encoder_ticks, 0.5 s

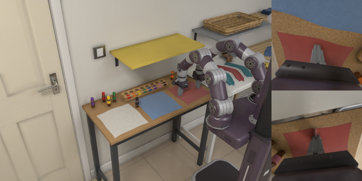R joints -10 33 23 83 0 42 -80, 496 -111 13, 0 0 -100, -100 0 0, 2. L joints -15 34 23 79 0 44 -75, 497 69 13, 0 0 -100, 100 -1 0, 0. Torso joints 575. Base. Camera -598 1159 1027, 71 -45 -54, -55 -84 -2
1934,2418,2307,2988,2050,2528,1140,2,1872,2431,2313,2949,2043,2547,1200,0,575,0,0,2048

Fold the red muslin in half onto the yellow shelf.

1934,2421,2308,2987,2051,2524,1138,0,1872,2424,2308,2950,2044,2560,1198,0,575,0,0,2048
